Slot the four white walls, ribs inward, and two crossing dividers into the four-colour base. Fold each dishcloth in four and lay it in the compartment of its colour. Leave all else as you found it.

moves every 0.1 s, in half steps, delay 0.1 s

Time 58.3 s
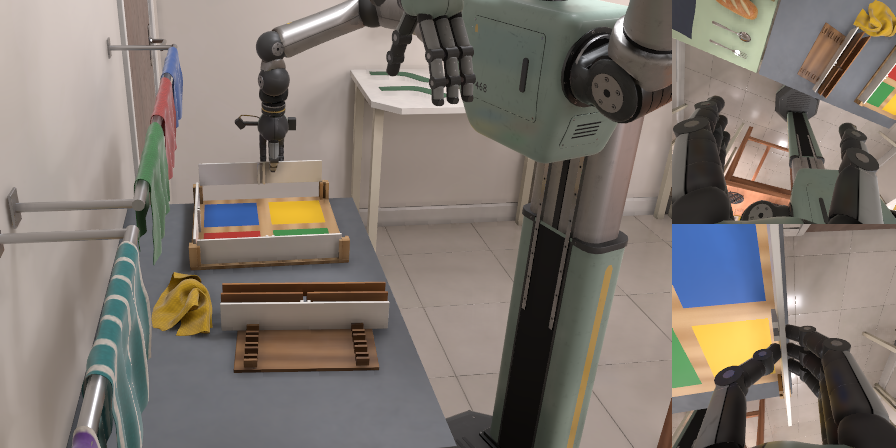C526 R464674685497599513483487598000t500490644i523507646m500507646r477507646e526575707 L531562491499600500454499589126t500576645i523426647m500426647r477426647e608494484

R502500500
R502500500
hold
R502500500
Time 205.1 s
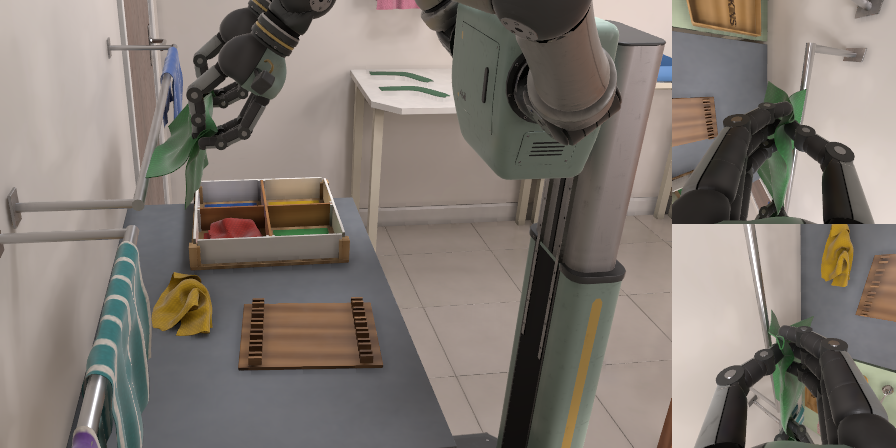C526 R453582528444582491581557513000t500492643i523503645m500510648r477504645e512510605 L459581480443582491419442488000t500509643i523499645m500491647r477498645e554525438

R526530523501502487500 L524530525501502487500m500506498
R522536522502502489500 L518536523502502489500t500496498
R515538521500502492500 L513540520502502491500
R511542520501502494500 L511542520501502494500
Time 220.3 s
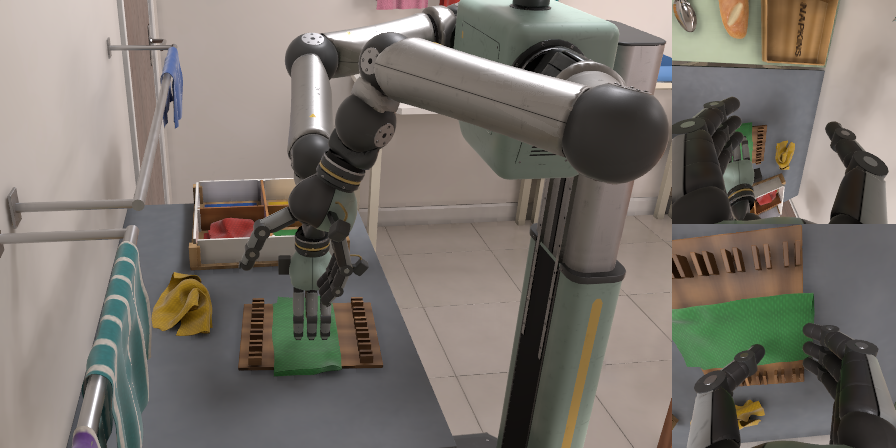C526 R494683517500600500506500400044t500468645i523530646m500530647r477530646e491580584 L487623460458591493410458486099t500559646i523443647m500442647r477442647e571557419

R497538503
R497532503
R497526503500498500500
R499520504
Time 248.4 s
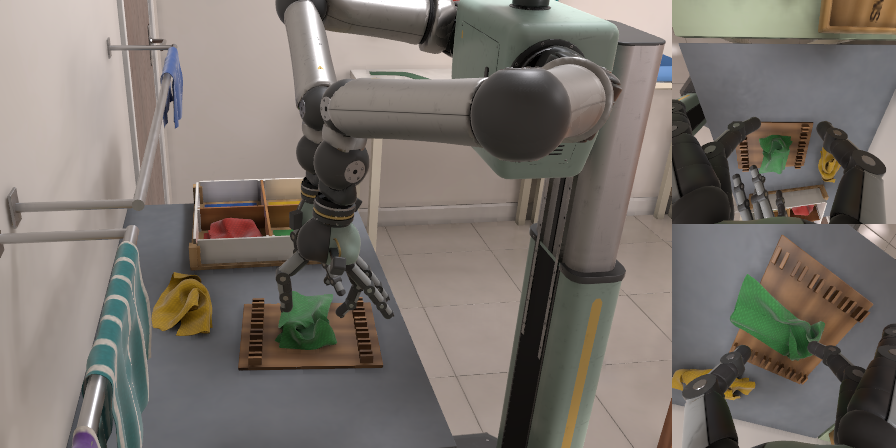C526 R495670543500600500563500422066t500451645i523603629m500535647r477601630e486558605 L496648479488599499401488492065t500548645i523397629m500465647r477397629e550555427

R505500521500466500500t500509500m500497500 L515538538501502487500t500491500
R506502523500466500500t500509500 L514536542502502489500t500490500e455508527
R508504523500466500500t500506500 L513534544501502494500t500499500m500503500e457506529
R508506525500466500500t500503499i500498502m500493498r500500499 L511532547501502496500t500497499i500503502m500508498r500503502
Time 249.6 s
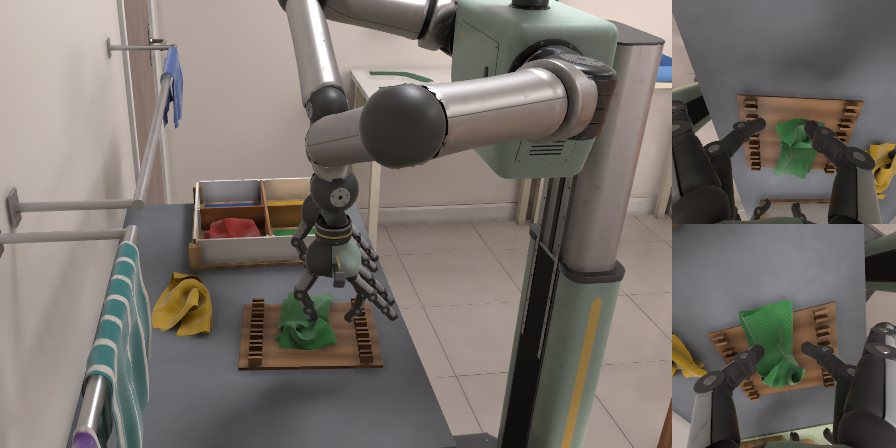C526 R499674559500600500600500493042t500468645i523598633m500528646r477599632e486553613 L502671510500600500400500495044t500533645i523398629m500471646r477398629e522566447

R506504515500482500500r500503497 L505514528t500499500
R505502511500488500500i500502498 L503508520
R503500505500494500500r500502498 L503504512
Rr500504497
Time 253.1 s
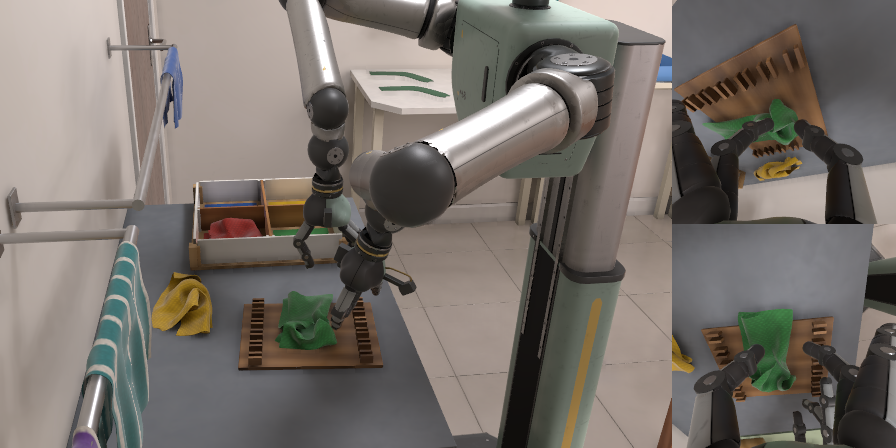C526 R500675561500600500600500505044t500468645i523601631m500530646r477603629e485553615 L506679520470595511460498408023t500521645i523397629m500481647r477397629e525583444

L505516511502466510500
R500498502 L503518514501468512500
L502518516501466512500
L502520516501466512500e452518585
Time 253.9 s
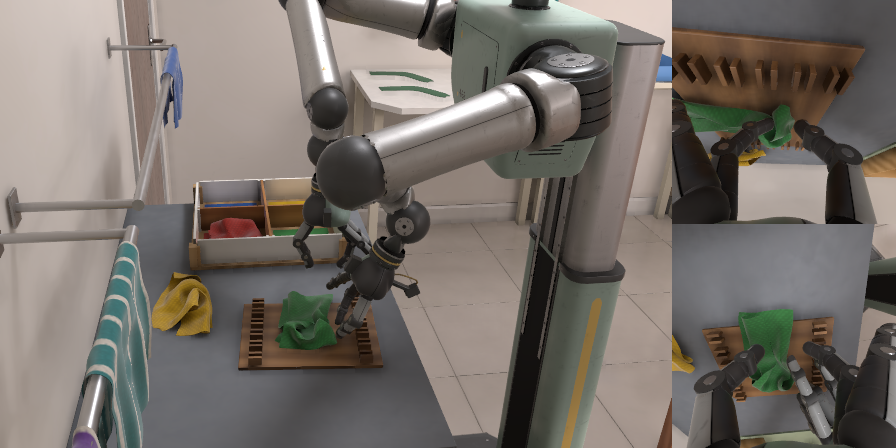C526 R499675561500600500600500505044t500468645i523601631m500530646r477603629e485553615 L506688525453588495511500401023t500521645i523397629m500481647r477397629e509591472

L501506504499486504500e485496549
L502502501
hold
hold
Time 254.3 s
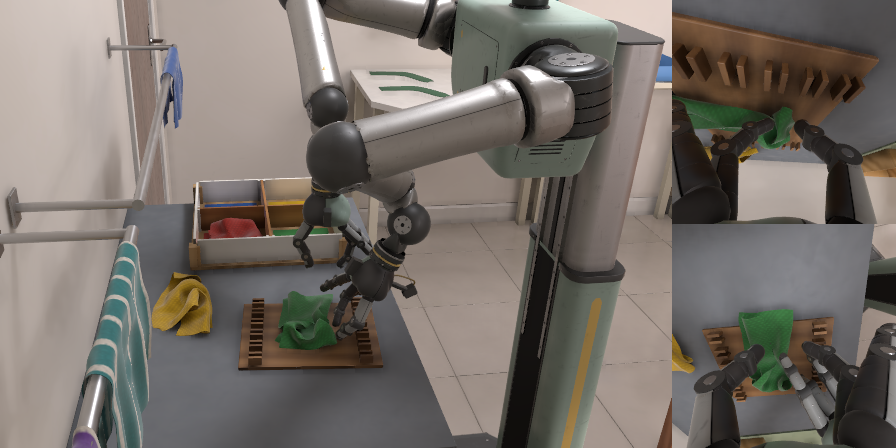C526 R500675561500600500600500505044t500468645i523601631m500530646r477603629e485553615 L506689526451587490519500402023t500521645i523397629m500481647r477397629e505590483

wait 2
L502500501t500503500m500497500
L502502501e495488505
L502504501m500498500e495486512
L503506503e495488512
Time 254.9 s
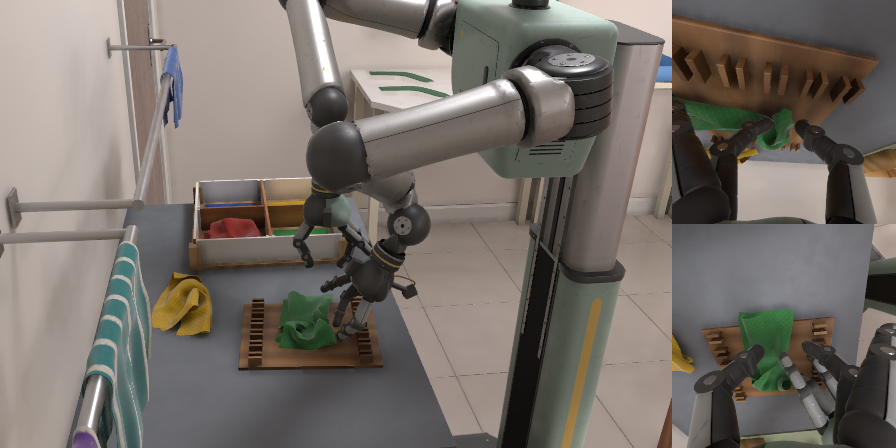C526 R500675561500600500600500505044t500468645i523601631m500530646r477603629e485553615 L506689526451587490519500402026t500523645i523397629m500479647r477397629e505589484

L500508502e499494504
L500510500e501500496
L500510500
L498508500
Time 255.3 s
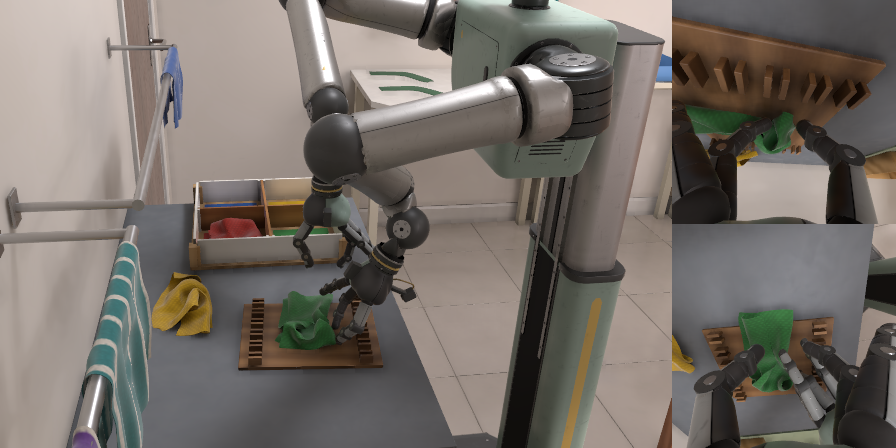C526 R500675561500600500600500505044t500468645i523601631m500530646r477603629e485553615 L506691527451586490519500402028t500524645i523397629m500478647r477397629e504588486

L496508499
L496508501
L498508500
L498508500
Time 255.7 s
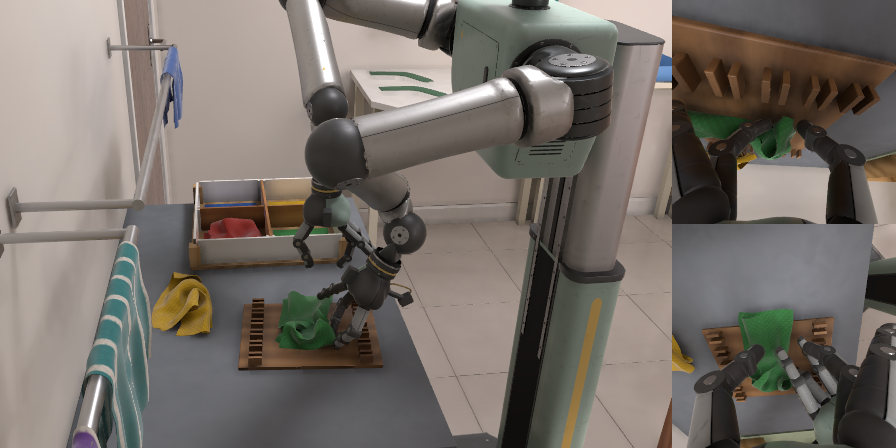C526 R500675561500600500600500505044t500468645i523601631m500530646r477603629e485553615 L505694526451587490519500402028t500524645i523397629m500478647r477397629e505589485

L498506500
L504498501
hold
hold
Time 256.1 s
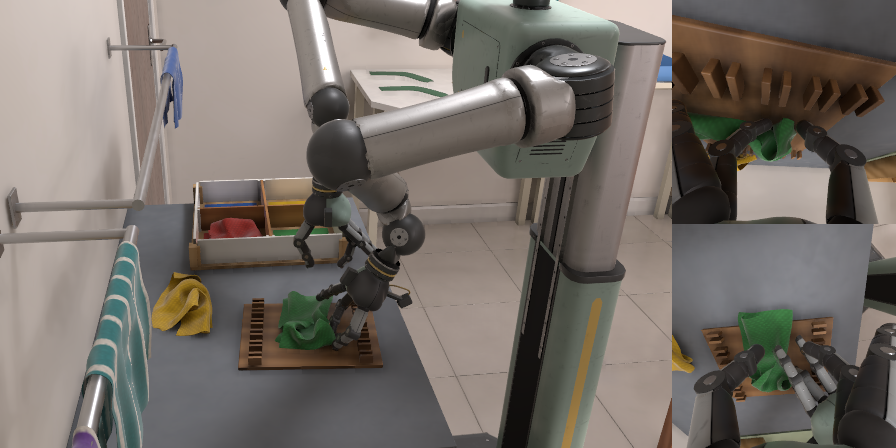C526 R500675561500600500600500505044t500468645i523601631m500530646r477603629e486553615 L504694526451586490519499402028t500524645i523397629m500478647r477397629e505590485

hold
hold
hold
Lt500496500m500504500
Lt500494500m500505500
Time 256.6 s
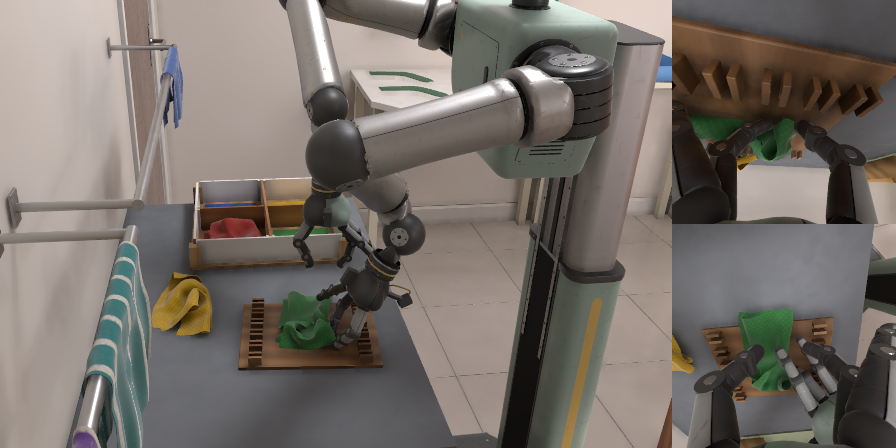C526 R500675561500600500600500505044t500468645i523601631m500530646r477603629e485553615 L504694526451587490519500402028t500524645i523397629m500478647r477397629e505590484

Lm500505500
Lt500494500m500505500
Lt500494500m500505500
Lt500494500m500505500
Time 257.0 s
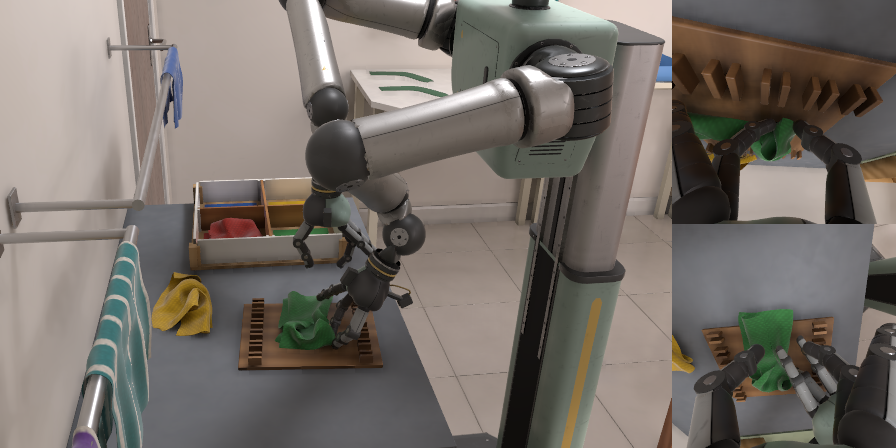C526 R500675561500600500600500505044t500468645i523601631m500530646r477603629e485553615 L504694526451587490519500402018t500519645i523397629m500484647r477397629e505590484

Lt500494500m500505500
Lt500494500m500505500
Lt500494500m500506500
Lt500493499m500506499
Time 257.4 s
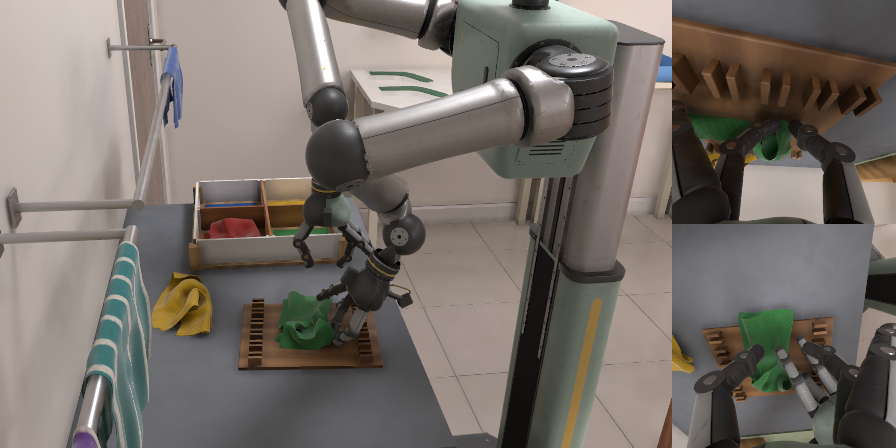C526 R500675561500600500600500505044t500468645i523601631m500530646r477603629e485553615 L504694526451587490519500402007t500514646i523397629m500489647r477397629e505590484

Lt500493499m500506499
Lt500493499m500506499
Lt500495499m500507499
Lt500494498i500501501m500507497r500501501
Lt500490496i500503503m500513494r500505504
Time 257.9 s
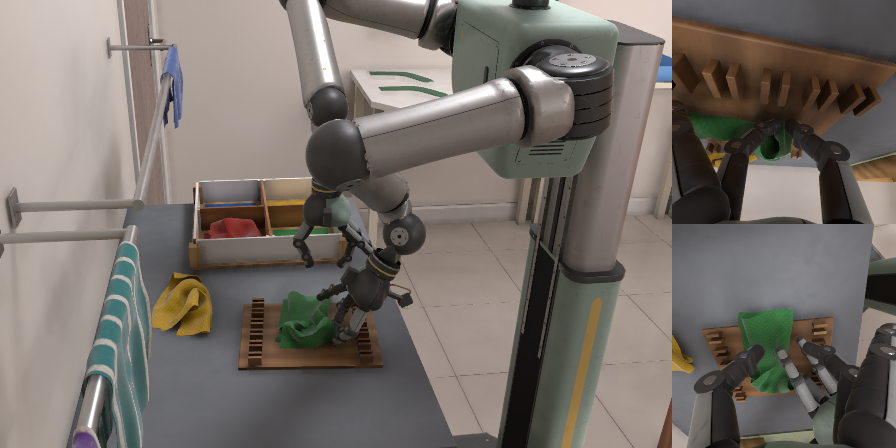C526 R500675561500600500600500505044t500468645i523601631m500530646r477603629e485553615 L504694526451587490519500402001t500510646i523397629m500492648r477397629e505590485

Lt500487494i500506505m500517492r500506505
Li500507506r500506505
Li500507505r500506505
Li500506505r500506505
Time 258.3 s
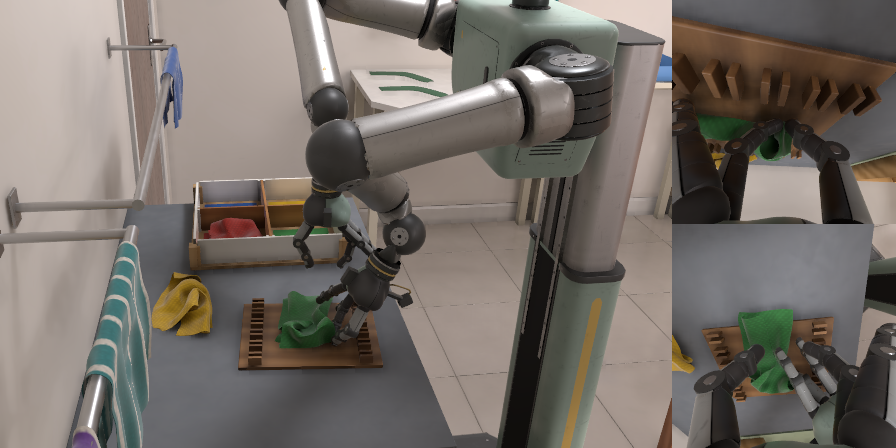C526 R500675561500600500600500505044t500468645i523601631m500530646r477603629e485553615 L504694526451587490519499402001t500510646i523403634m500492648r477403634e505590485

Li500507505r500507505
Li500507504r500507504
Lr500505504
Li500505503r500506504
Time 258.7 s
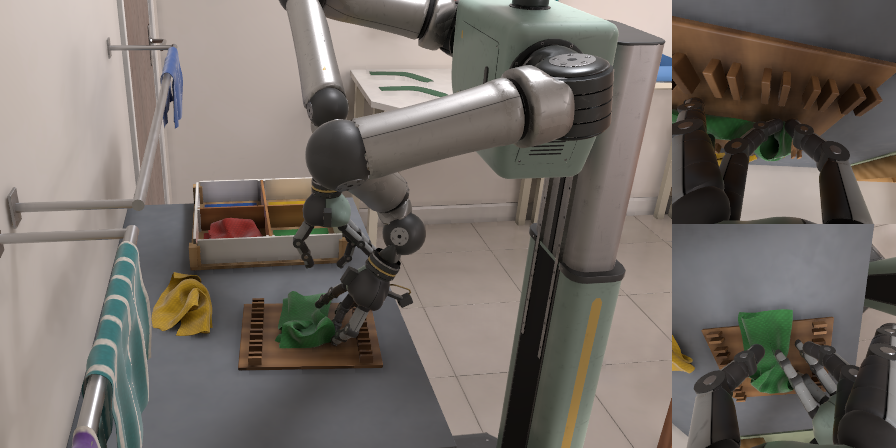C526 R500675561500600500600500505044t500468645i523601631m500530646r477603629e485553615 L504694526451587490519500402001t500510646i523409639m500492648r477411639e505590484

Li500507504r500506503
L502502500500498500500r500502501
Li500507504r500501500
Li500507504r500502501
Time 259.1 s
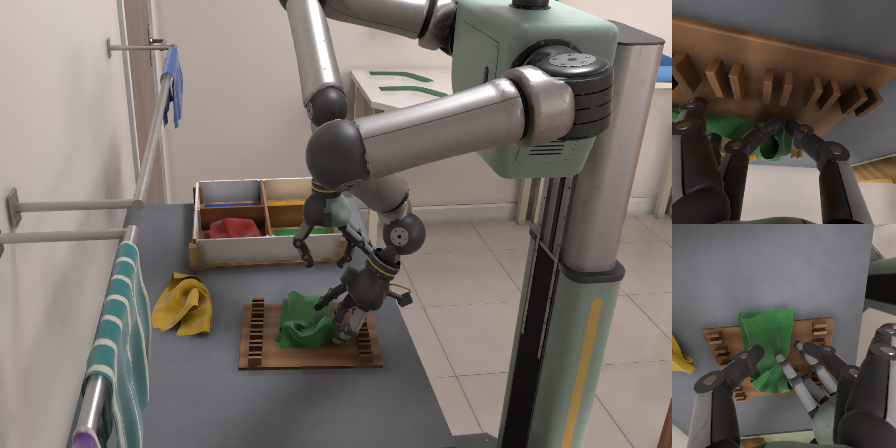C526 R500675561500600500600500505044t500468645i523601631m500530646r477603629e485553615 L504694526451587491519501402001t500510646i523413640m500492648r477416643e505590484

hold
L502500500r500503501
L501498498498502499500
L501496496498504499500r500502501
L501492494500504498500r500503501
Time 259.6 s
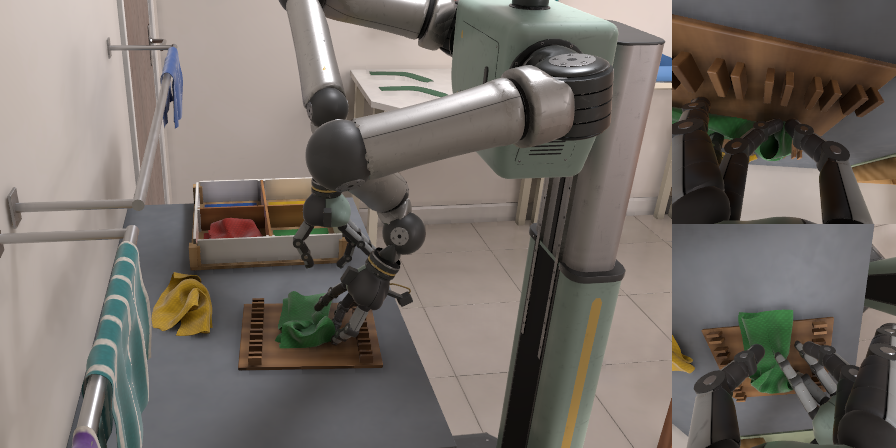C526 R500675561500600500600500505044t500468645i523601631m500530646r477603629e485553615 L504694527451587491519501402001t500510646i523414641m500492648r477419644e505589483

L501488494499506496500
L500486492499510494500t500488495i500503501m500516493e508482455
L502486489500516492500t500491496i500502501m500512495e520484429
L503486485500522490500t500492497i500499499m500510496r500496498e531488406
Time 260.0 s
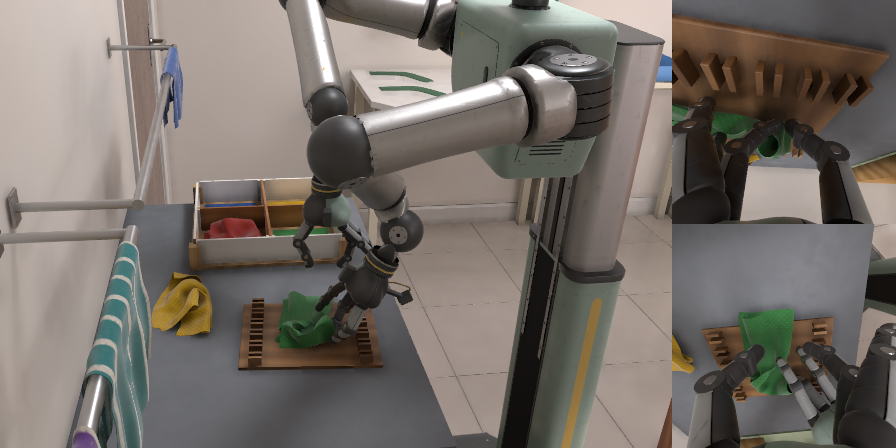C526 R500675561500600500600500505044t500468645i523601631m500530646r477603629e485553615 L504692525454588493514500401001t500510646i523419644m500492648r477423645e506586477

L502488483500526490500i500496498r500493497e540494402
L501492487502524491500i500495497r500492496e541494414
L500494490503520493500i500495497r500494497e537492438
L501492494501516496500i500496498r500496498
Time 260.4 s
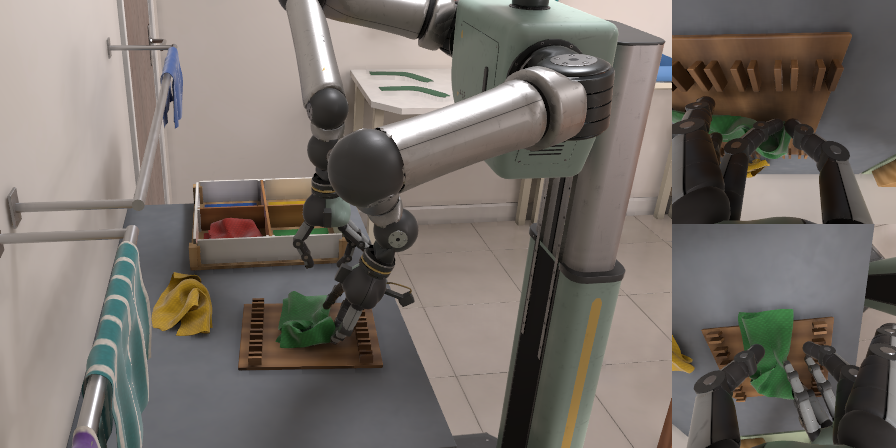C526 R500675561500600500600500505044t500468645i523601631m500530646r477603629e485553615 L504690522459591500498499400001t500510646i523418643m500492648r477418643e514585459

L501494498499510496500
L502498500500504498500i500498499r500498499
hold
hold
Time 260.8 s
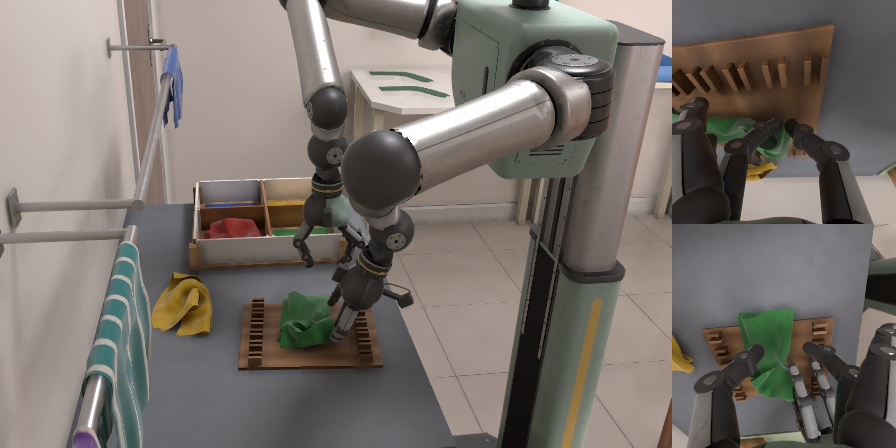C526 R500675561500600500600500505044t500468645i523601631m500530646r477603629e486553615 L504689521463593505488500401001t500510646i523413640m500491648r477413640e517583454

R502500500t500501500i500502498 L502498501500504498500
R502504500t500504500m500496500 L502498500499510496500e516508482
R502506501500500498500t500505500m500495500 L501496498497516495500e520512473
R502508500t500505500 L501498496496520493500
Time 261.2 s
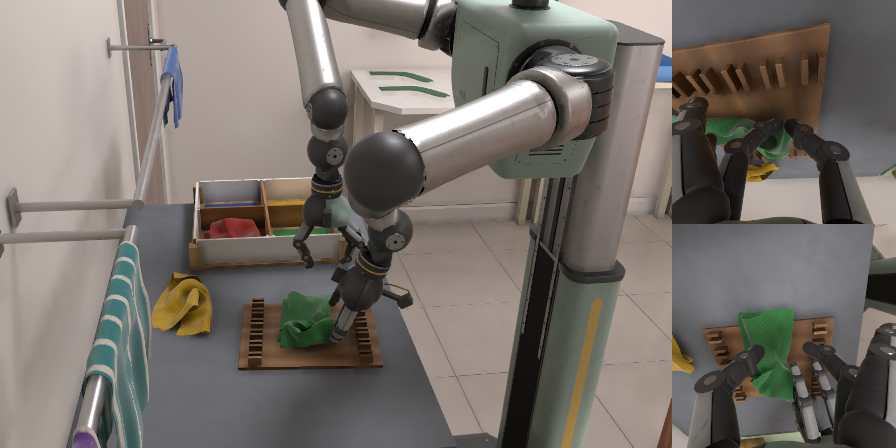C526 R500675561500600500600500505044t500468645i523600631m500530646r477603629e485554615 L504689520464593505486500401001t500510646i523412640m500491648r477412640e519583452

R502510500500500498500t500505500m500495500 L499498496496526491500
R502512501501500496500t500505500m500495500 L499496494495530489500
R502512501501500496500t500502499m500497499r500499501 L501496496495532489500
R502512500499500496500t500506499i500499500m500492498r500495504 L499496494495532489500
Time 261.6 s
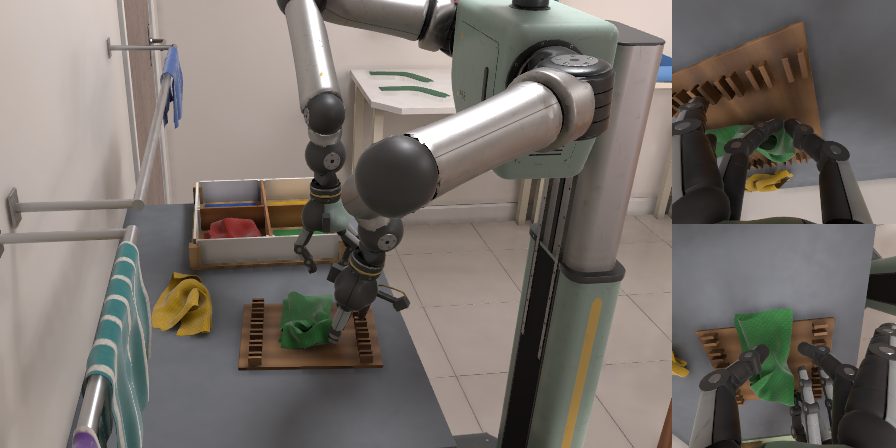C526 R500677561502600500600498505032t500474645i523600632m500524646r477603629e485556615 L504689519471595508469499405001t500510646i523412640m500491648r477412640e521582448

R504512499t500501500i500503498m500501500r500499500 L499496494495532487500
R504512499500500498500t500503500i500503498m500497500r500499500 L499496494493532487500i500501500m500511495r500501500
R502514500501500496500t500500501i500505496m500502501r500503498 L499496494493532489500
R502514500m500501501r500502499 L501496496493530489500t500491496i500501501m500512495r500501501e489484515
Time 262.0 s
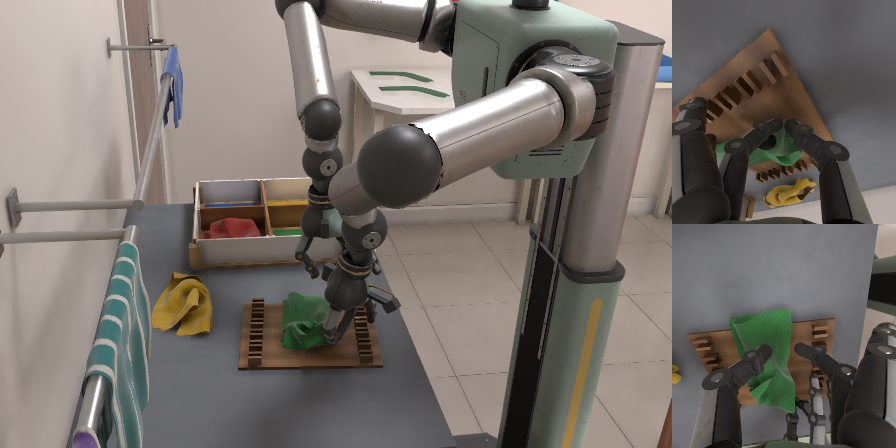C526 R500681560505600500600495505025t500477644i523600632m500520646r477600631e485558614 L504688518483598510444499417001t500510646i523413640m500491648r477413640e521578448

R502512500499500496500r500501499 L499498496491532490500t500493497m500510496
R502512500499500496500 L500498498488532493500r500499500
R502514500i500501499 L500498498486530493500i500499500
R502514500500500498500 L500496498486530493500i500499499
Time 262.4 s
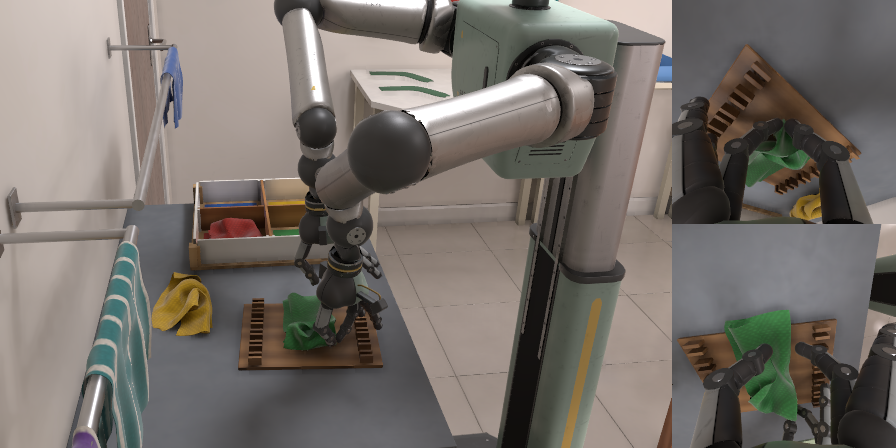C526 R500684560509600501600491505025t500477645i523602630m500521647r477602630e484561614 L504688516493600506425499434001t500510646i523413641m500491648r477413641e518575451

R500512500499500496500 L500496498488532493500i500499499e476482537
R502512500501500496500 L501498498488530493500i500498498r500499499
R502514500501500496500 L500498498486530493500i500499499
R500514500 L500498498486530493500
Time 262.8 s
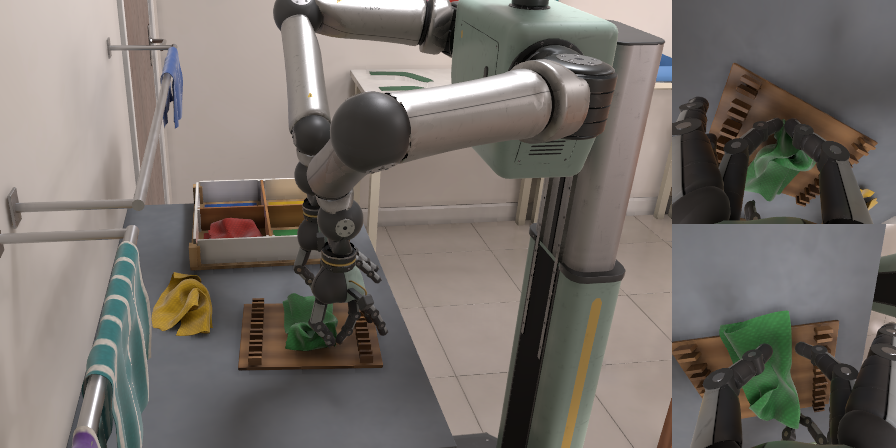C526 R500687560511599501599489505025t500477645i523601630m500521647r477602629e484564613 L503688516499600498412498453001t500510646i523412640m500491648r477412640e513572459

R500512500500500498500 L500498498488526495500
R502510500500500498500e499522504 L502498500490522494500e488506519
R504506499500500498500e498520509 L502498500493518496500
R502504501e498518511 L502498500495512497500e499516504
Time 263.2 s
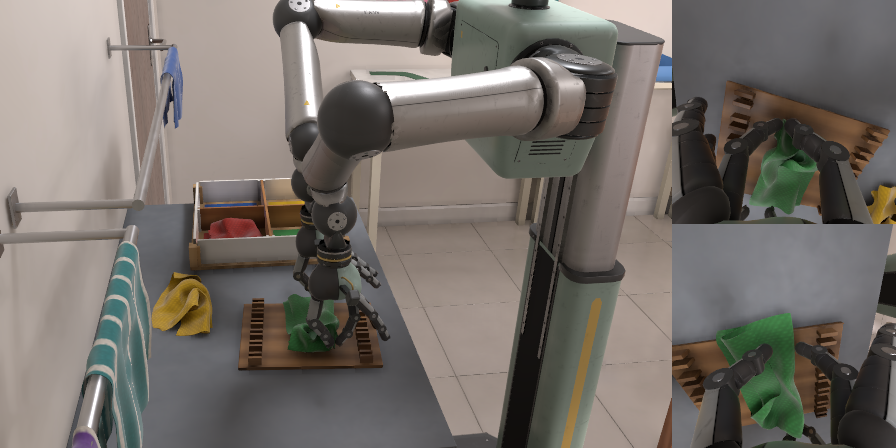C526 R500690559514599501599486505025t500477645i523601630m500521647r477602629e484567613 L503687515503599489404500472001t500510646i523412640m500491648r477412640e509571466

L502498500
hold
hold
hold
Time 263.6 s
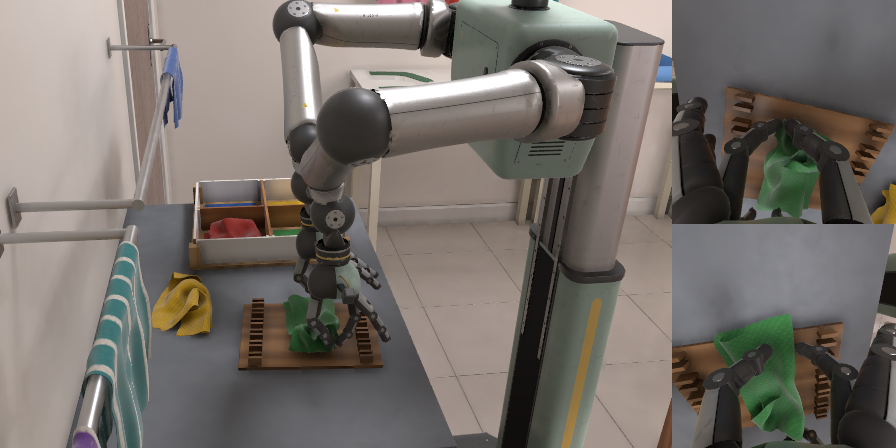C526 R500691559514599501599486505025t500477645i523601630m500521647r477602629e483570614 L503687515504599487403500477001t500510646i523412640m500491648r477412640e509573466

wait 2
R502502500
R502504500499500502500
R504506501499500506500e499512502
R504508501500500508500e499520502
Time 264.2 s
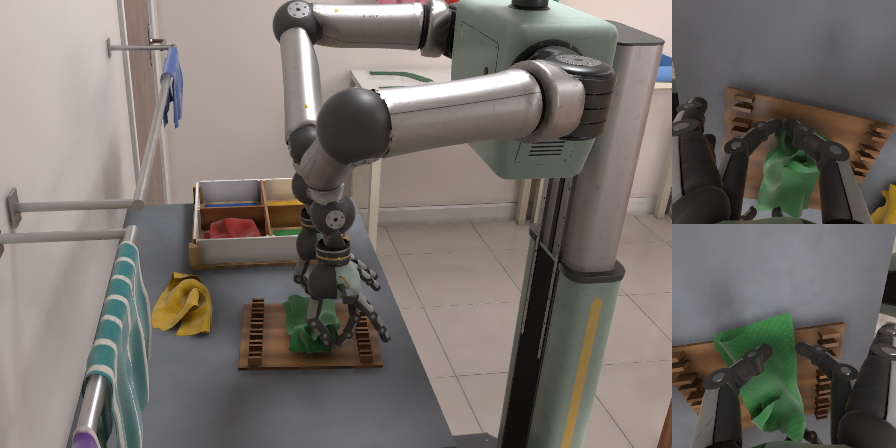C526 R500692559513599500599487505025t500477645i523601630m500521647r477602629e483570614 L503687515504599487403500477001t500510646i523412640m500491648r477412640e509573466

R504510501500500508500e501520504
R504510501500500508500e500520502
R504508501499500506500e500516502
R504506501499500504500
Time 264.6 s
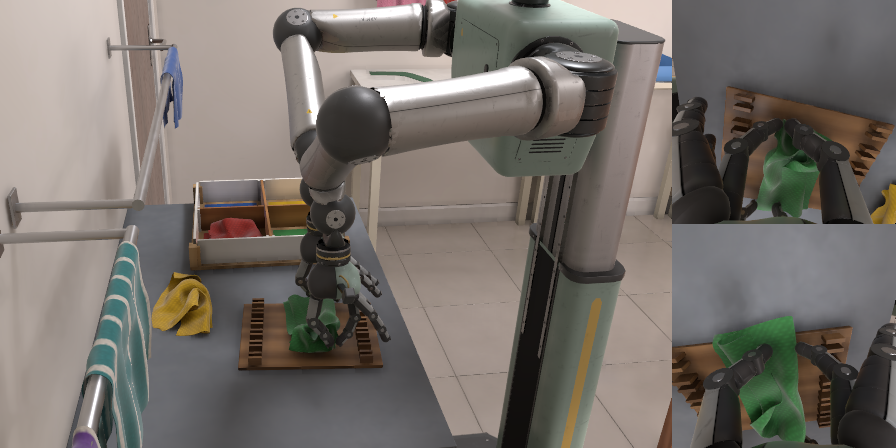C526 R501694559507600501600493505025t500477645i523601630m500521647r477602629e483574615 L503688515504599487403500477001t500510646i523412640m500491648r477412640e509573467

hold
hold
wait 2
R500502500
hold
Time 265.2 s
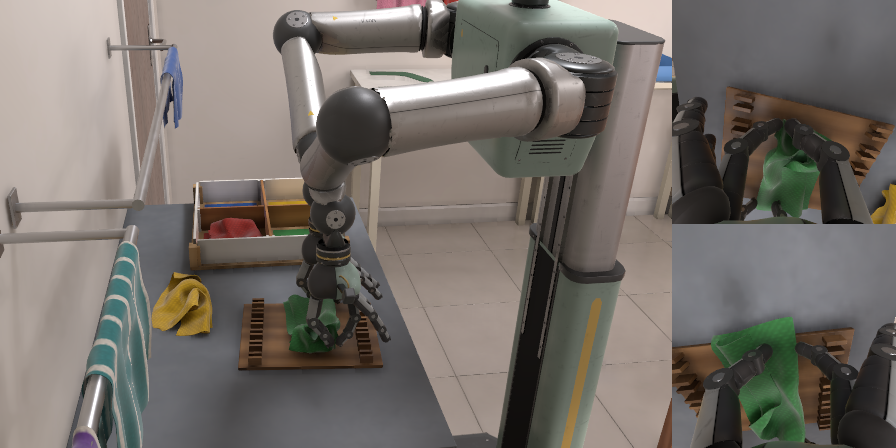C526 R501695559506600500600494505025t500477645i523601630m500521647r477602629e484575615 L503687515504599487403500477001t500510646i523412640m500491648r477412640e509573466

R502504501
Rt500499500
R504502501
hold
Rt500498500
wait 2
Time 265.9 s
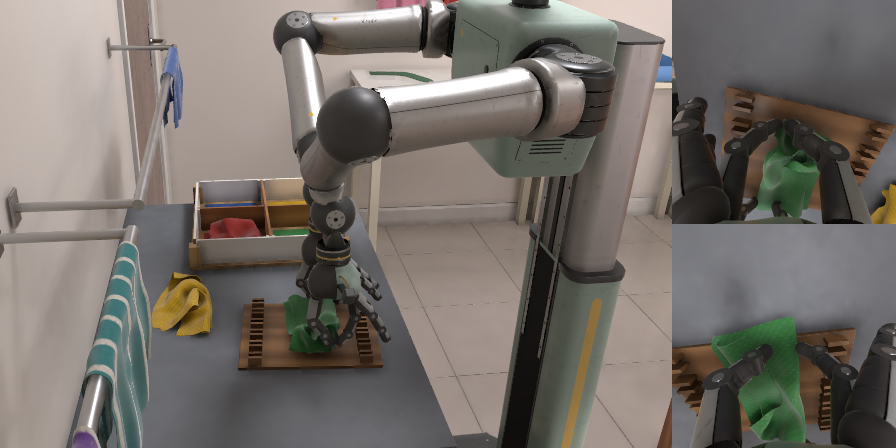C526 R501695559505600500600495505025t500478644i523601630m500521647r477602629e484575615 L503687515504599487403500477001t500510646i523412640m500491648r477412640e509573466

Rt500503501m500496500
R502502501m500495500
Rt500504501m500495500
Rt500505500m500495500
Rt500505500m500495500
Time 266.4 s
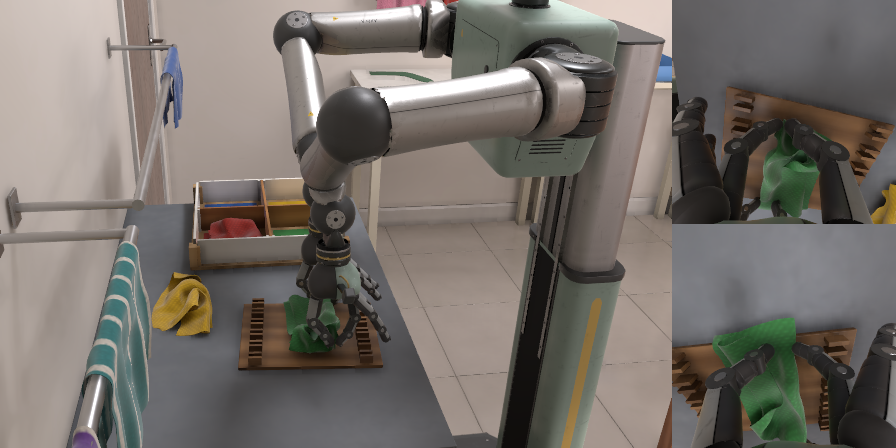C526 R500695559505600500600495505018t500480645i523601630m500516647r477602629e484575615 L503687515504599487403500477001t500510646i523412640m500491648r477412640e509573466

Rt500505500m500495500
Rt500505500m500494500
Rt500505500m500494500
Rt500505500m500494500
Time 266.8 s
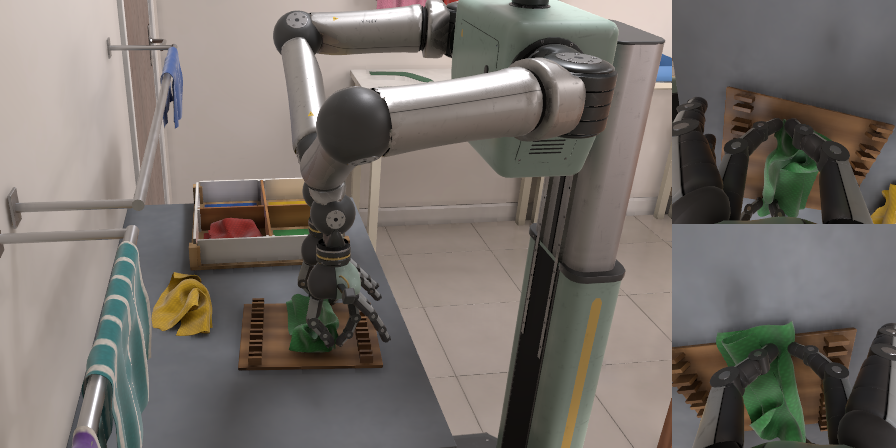C526 R500695559505600500600495505010t500484645i523601630m500512647r477602629e484575615 L503687515504599487403500477001t500510646i523412640m500491648r477412640e509573466

Rt500505500m500493499
Rt500500499m500493499
Rt500503499m500494498
R502502501t500507497i500499500m500490495r500499501
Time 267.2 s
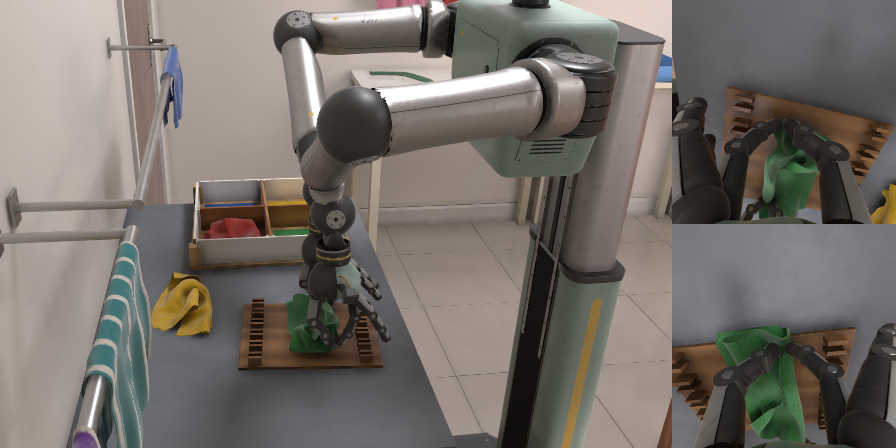C526 R501695559505600500600495505005t500486646i523601630m500509648r477602629e484575615 L503687515504599487403500477001t500510646i523412640m500491648r477412640e509573466

Rt500511496i500496503m500486493r500496503
Ri500493505m500487494r500494505
R502502501i500494504r500494505
Ri500497502r500494505
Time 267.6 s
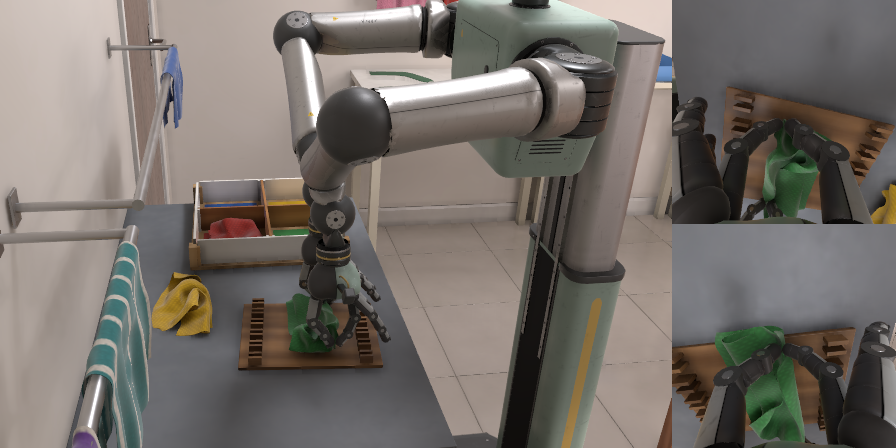C526 R501695559505600500600495505000t500488645i523592638m500506646r477598632e484575615 L503687515504599487403500477001t500510646i523412640m500491648r477412640e509573466

Ri500499501r500493505
Rr500493504
Rr500493504
Ri500501499r500493504
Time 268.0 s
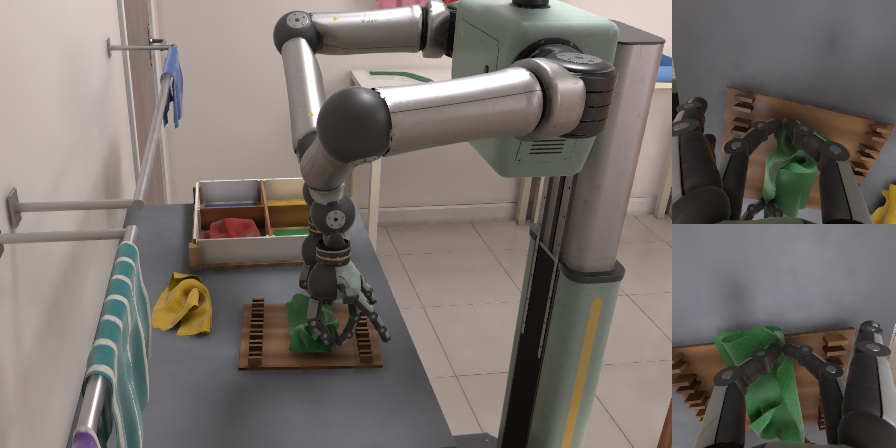C526 R501695559505600500600495505000t500488645i523588641m500506646r477591637e484575615 L503687515504599487403500477001t500510646i523412640m500491648r477412640e509573466

hold
Rr500496503
Ri500497501r500496503
R502498501i500496502r500495503 L500496500500502500500
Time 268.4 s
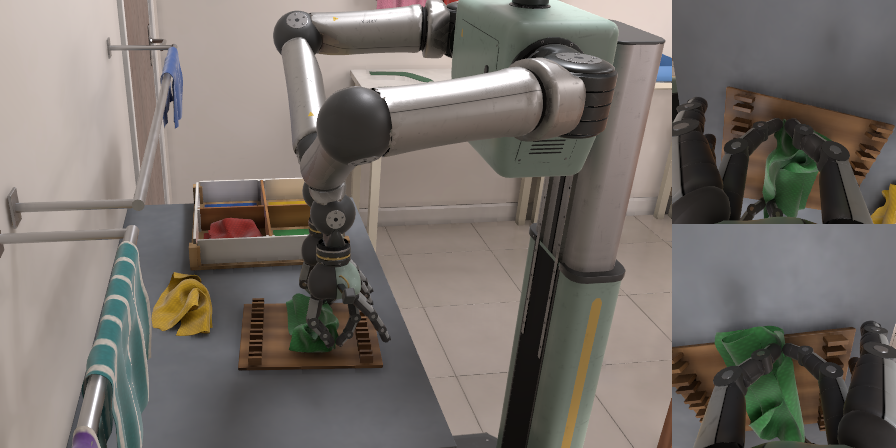C526 R501695559505600500600495505000t500488645i523589640m500506646r477584642e484575615 L503687515504599487403500477001t500510646i523412640m500491648r477412640e509573466

R500492502i500495503r500494503 L500492500
R500486502i500494503 L500488500500502502500
R500480502500500502500 L500486500500504502500
R500476500 L500484500500504500500
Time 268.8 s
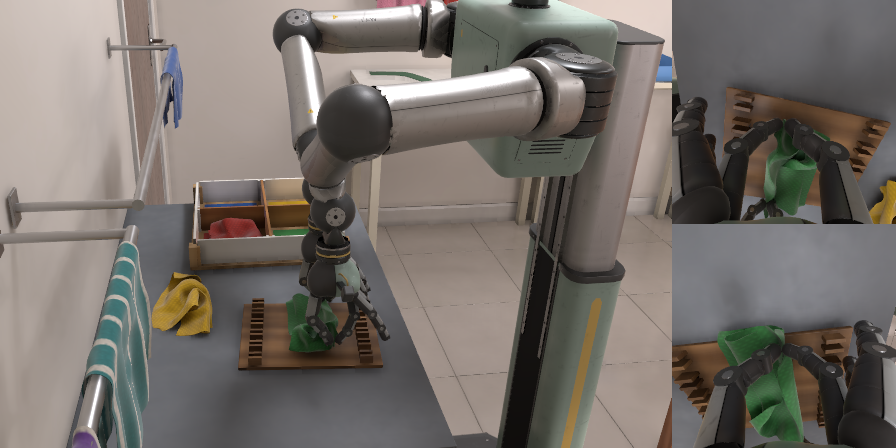C526 R501694559506600500600494505000t500488645i523583643m500505646r477579644e483574615 L503686514503599487402500478001t500510646i523412640m500491648r477412640e509572466

R498472500i500497501 L498482499500504500500
R498468500i500497501 L496480499500506500500
R496466501500500502500 L496478499500506500500
R496466501 L496476499500506500500
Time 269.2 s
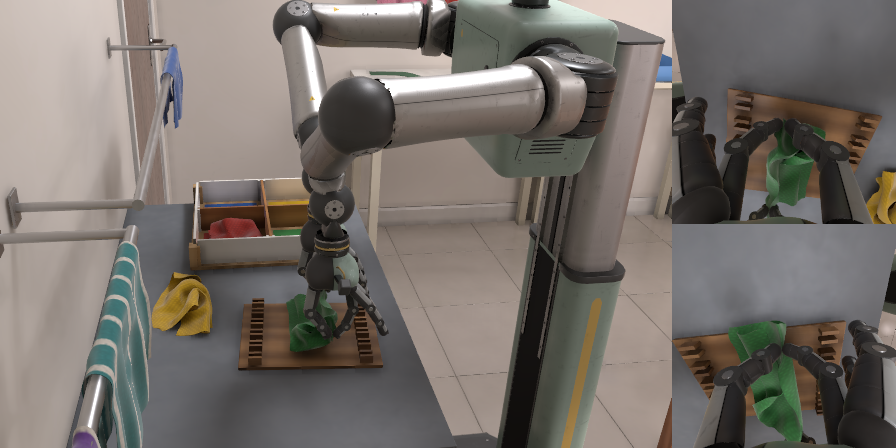C526 R500687559504600500600496505000t500488645i523578645m500505646r477578645e483570616 L502682514502599487402500482001t500510646i523412640m500491648r477412640e510569465

R496466501 L493474497500506500500
R492466500 L491474498500504500500
R490468500500500502500 L489474498500502500500
R488468501 L487474499500502500500
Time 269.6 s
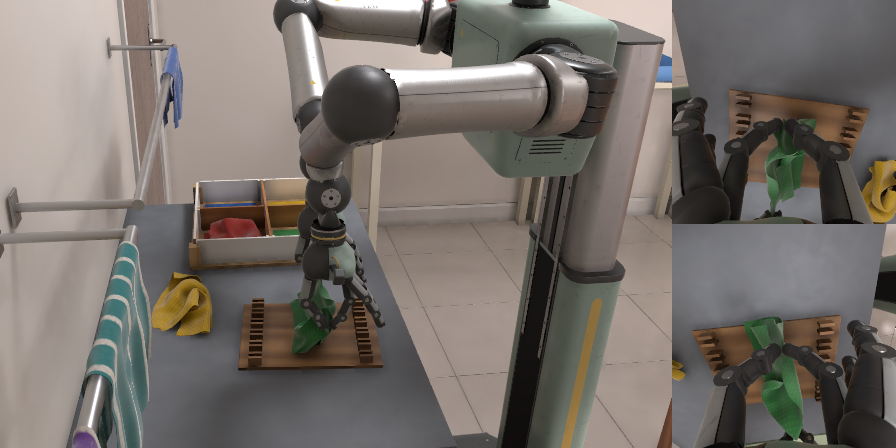C526 R498680559504600500600496505000t500488645i523577645m500505646r477578645e484565618 L500677513502599487401500486001t500510646i523412640m500491648r477412640e511565464

R488468501 L485474499500504500500
R485470499500500502500 L485474499
R484470500 L485472497502502501500
R486472501 L487474497
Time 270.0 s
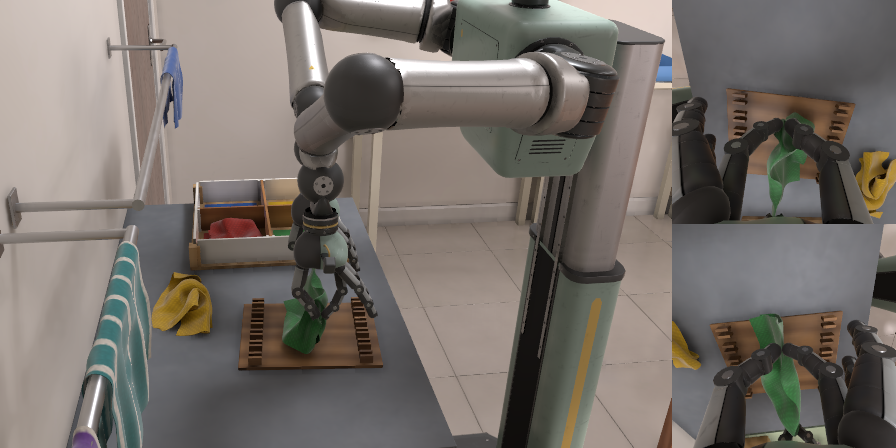C526 R494673559502600501600498505000t500488645i523577645m500505646r477578645e484560619 L496671513501599487401500488001t500510646i523412640m500491648r477412640e511562463

R485470499e505476503 L485474499502502500500
R484470500500500502500 L484474500
R482472500 L481474498500502500500e502482501
R482474500 L479474499500504502500e502480501
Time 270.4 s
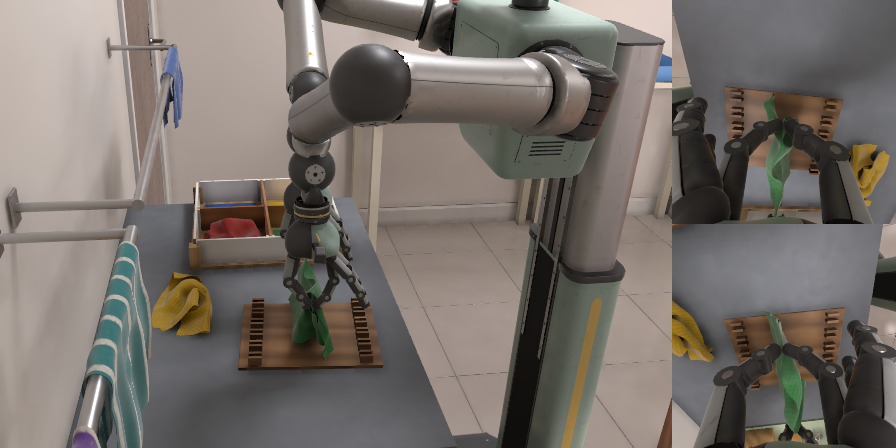C526 R490667559501600501600499505000t500488645i523577645m500505646r477578645e485555620 L493665512501599489401500489001t500510646i523412640m500491648r477412640e513558461

R478476501499500502500 L477478499e502484501
R478478501 L475480498502502500500
R475480500 L475482498
R471484499 L471486499500502500500
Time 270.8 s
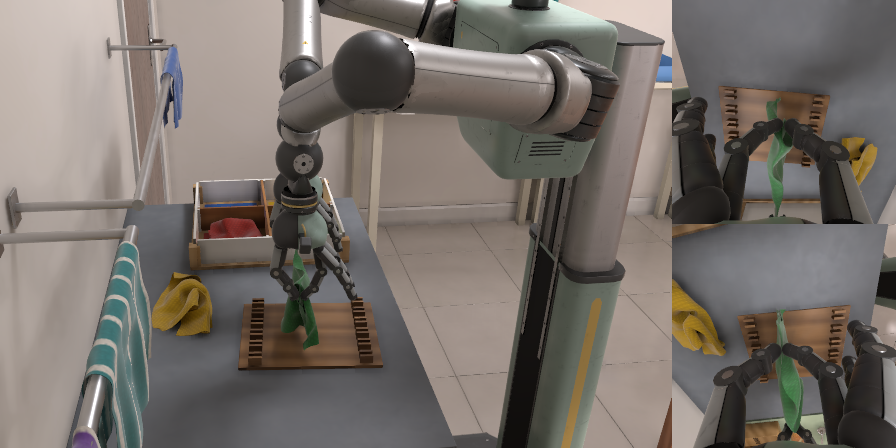C526 R485662558500600500600500505000t500488645i523577645m500505646r477578645e486552622 L487661512501599490400500492001t500510646i523412640m500491648r477412640e514554461

R471490499 L471490499
R471494501 L469494499500502500500
R473496500 L471494499500504502500
R475496500 L473496500
